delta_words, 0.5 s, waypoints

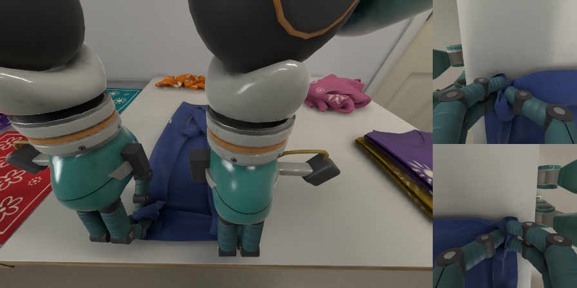R 22 227 87, 0 100 -5, 0 -5 -100, 0, tips 0 -9 143, 12 9 145, -12 9 145. L -113 229 100, 0 100 -3, 5 3 100, 0, tips 0 6 142, 12 -7 144, -12 -8 144. Base. Head 0 42. Camera 1050, 0 67 74, 100 0 0

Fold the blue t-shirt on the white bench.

R up 19 away 2 tipaway 0 close 1t500522487i500482491m500482491 L up 17 away 2 tipaway 0t500481489i500517492m500516492 B500500500 E499500
